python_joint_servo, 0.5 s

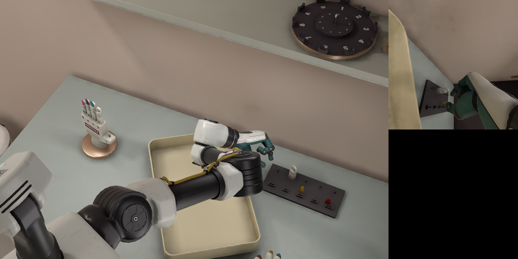R joints -36 67 78 24 -90 90, 62 -745 919, -68 -10 -73, -8 -98 20, 7, tips 15 31 124, 15 62 126, 6 43 74, -10 40 66, -21 39 59. Torso joints 446. Base. Camera -495 101 2290, 45 -44 -78, -71 -71 -1
arm.servo_j([-0.635, 1.173, 1.360, 0.414, -1.577, 1.567])
arm.gripper.move(0.007)
arm.move_thumb(0.015, 0.031, 0.124)
arm.move_index(0.015, 0.062, 0.126)
arm.move_middle(0.006, 0.043, 0.074)
arm.move_ring(-0.010, 0.040, 0.066)
arm.move_little(-0.021, 0.039, 0.059)
torso.move(0.446)
base.move(0.000, 0.000, 0.000)

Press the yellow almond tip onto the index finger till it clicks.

arm.servo_j([-0.924, 1.234, 1.195, 0.555, -1.147, 1.613])
arm.move_thumb(0.016, 0.031, 0.124)
